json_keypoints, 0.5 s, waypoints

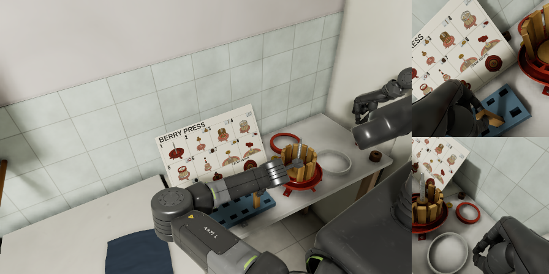R 379 -507 212, -3 17 -98, 98 21 0, 0, tips 14 39 123, 19 49 125, 6 44 68, -10 41 61, -21 40 55. L 422 -45 106, 0 0 -100, -99 14 0, 0, tips 15 -36 124, 16 -58 125, 7 -44 71, -10 -40 63, -21 -39 57. Base. Camera -66 387 883, 69 -37 -62, -54 -83 -10
{"right": {"points": [383.1, -528.1, 330.0, 369.2, -509.5, 211.8, 388.8, -505.4, 211.9], "thumb": [13.6, 38.5, 123.0], "index": [19.0, 49.1, 125.0], "middle": [6.4, 43.9, 68.2], "ring": [-9.8, 41.4, 61.0], "little": [-21.0, 39.7, 55.4]}, "left": {"points": [421.5, -45.2, 225.8, 412.1, -43.3, 105.8, 431.9, -46.1, 105.9], "thumb": [14.9, -36.3, 123.8], "index": [15.8, -58.1, 125.0], "middle": [6.6, -44.2, 71.1], "ring": [-10.1, -40.3, 63.0], "little": [-20.9, -39.0, 56.8]}, "base": [0.0, 0.0, 0.000]}

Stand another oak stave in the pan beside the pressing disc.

{"right": {"points": [382.9, -528.0, 330.1, 369.1, -509.4, 212.0, 388.7, -505.3, 212.0], "thumb": [14.3, 42.8, 121.9], "index": [18.7, 50.5, 125.0], "middle": [6.4, 43.9, 68.1], "ring": [-10.0, 41.5, 61.5], "little": [-21.4, 39.4, 55.4]}, "left": {"points": [421.0, -65.1, 272.7, 411.9, -61.8, 152.6, 431.3, -67.4, 152.7], "thumb": [15.9, -48.1, 119.7], "index": [17.8, -45.1, 121.0], "middle": [6.6, -44.3, 65.7], "ring": [-10.0, -40.7, 57.9], "little": [-20.8, -39.3, 53.5]}, "base": [0.0, -0.1, 0.000]}
